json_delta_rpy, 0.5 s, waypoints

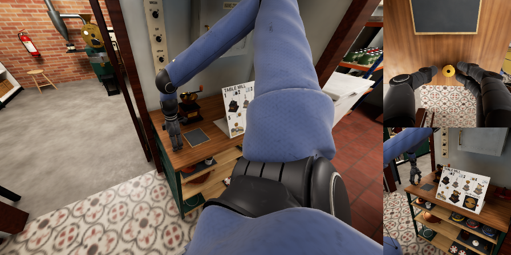R 540 -368 24, 0 0 -100, -94 35 0, 42, tips 0 -33 177, 15 32 178, -15 32 178. Base. Head -46 40. Camera 114 -68 576, 53 -55 -65, -72 -70 0

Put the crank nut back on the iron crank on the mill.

{"arm": {"position": {"x": -0.4, "y": 0.4, "z": -3.8}, "rotation": {"roll": 0.0, "pitch": -0.1, "yaw": 0.0}, "grip": 0.25, "thumb": {"thumb_x": 0.0, "thumb_y": 4.0, "thumb_z": -0.1}, "index": {"index_x": 0.0, "index_y": -3.9, "index_z": -0.2}, "middle": {"middle_x": 0.0, "middle_y": -3.9, "middle_z": -0.1}}, "base": {"forward": -0.1, "left": -0.1, "turn_left": 0.0}}
